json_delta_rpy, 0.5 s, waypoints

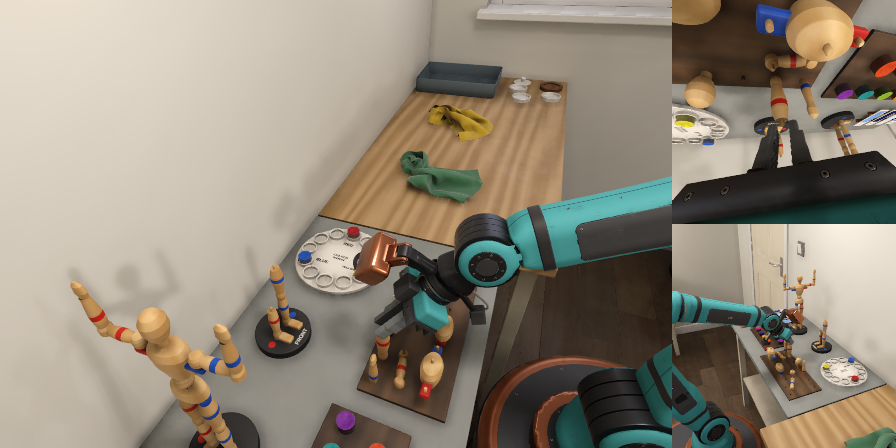R 491 167 103, 57 29 -77, -45 89 0, 16. Camera 324 562 679, 41 -66 -63, -88 -48 -7

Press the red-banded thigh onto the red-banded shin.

{"arm": {"position": {"x": 0.0, "y": 0.2, "z": -1.4}, "grip": 0.00}}
